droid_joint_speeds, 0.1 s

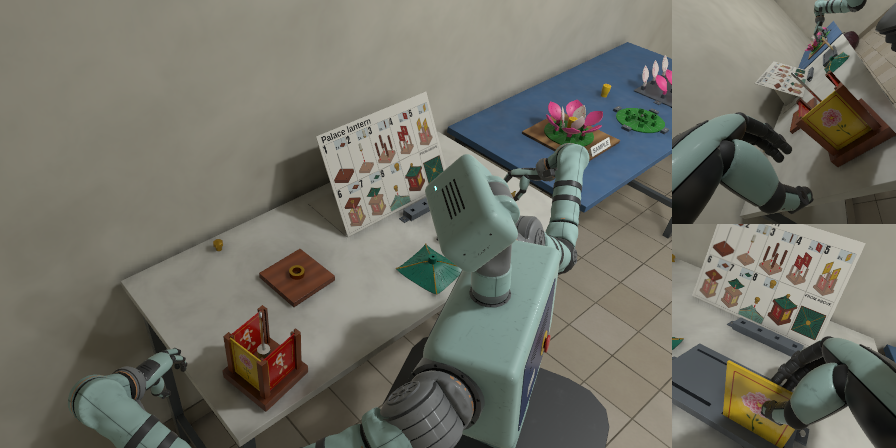R joints -13 41 86 81 128 -138 29, 140 -667 112, 19 44 -88, 92 -40 0, 17, tips 12 24 104, 18 53 105, 3 53 104. L joints 51 46 0 71 144 -125 -22, 544 281 179, 2 -34 -94, -6 94 -34, 40, tips 13 -13 104, 18 -65 105, 4 -66 105. Torso joints 219. Base. Camera -27 749 1167, 34 -68 -66, -89 -46 2

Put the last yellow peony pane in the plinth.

[0.00, 0.00, 0.00, 0.00, 0.00, 0.00, 0.00, 0.88, 0.002, 0.014, 0.003, -0.002, -0.018, -0.004, -0.001, -0.015, -0.002, 0.00, 0.00, 0.00, 0.00, 0.00, 0.00, 0.00, 0.51, 0.000, 0.000, 0.000, 0.000, 0.000, 0.000, 0.000, 0.000, 0.000, 0.000, 0.000, 0.000, 0.00]
